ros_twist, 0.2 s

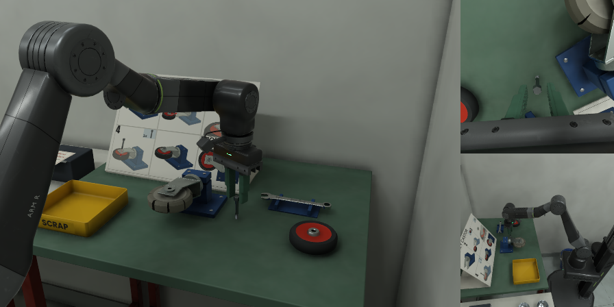R 662 -103 63, 0 0 -100, 25 97 0, 30. Base. Camera -78 -539 518, 79 48 -38, 52 -85 0

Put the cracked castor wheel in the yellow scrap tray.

twist: {linear: {x: -0.005, y: 0.004, z: 0.145}, angular: {x: 0.01, y: -0.02, z: -0.12}}
gripper: {position: 0.030}
cmd_vel: {linear: {x: 0.000, y: 0.000}, angular: {z: 0.00}}
